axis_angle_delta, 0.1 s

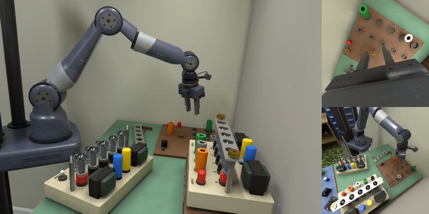R 628 -160 948, 25 8 -96, 23 -97 -2, 40. Base. Camera 33 -991 1255, 44 85 -29, 89 -44 7

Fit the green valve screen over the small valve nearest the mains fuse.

position: 5.0 1.6 -0.7; rotation: -0.04 -0.55 0.83 3.6
base: 0.0 0.0 0.0
